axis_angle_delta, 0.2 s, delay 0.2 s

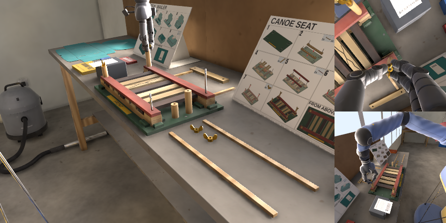R 783 171 964, -1 -1 -100, 58 81 -1, 3, tips 0 -17 176, 15 10 178, -15 8 177. Base. Camera 256 -957 1244, 42 80 -43, 86 -50 -8

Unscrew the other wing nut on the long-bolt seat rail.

position: 0.0 -0.1 0.0; rotation: 0.01 0.00 1.00 48.1; gripper: 0.0; thumb: 0.0 1.8 -0.8; index: 0.0 -1.8 -0.8; middle: 0.0 -1.0 -0.5
base: 0.0 0.0 0.0
